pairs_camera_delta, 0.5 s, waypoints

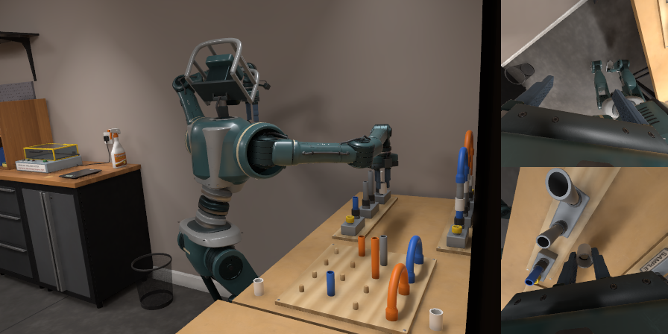R 518 71 1640, 8 98 19, 97 -12 21, 27. L 9 -217 1856, 8 98 20, 24 18 -95, 110. Base. Camera 585, -8 -98 -21

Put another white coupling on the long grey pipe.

R: position x=-21 y=-95 z=+41 grip=-27 | L: position x=+0 y=+0 z=+0 | base forward=+0 left=+0 turn_left=+0.0
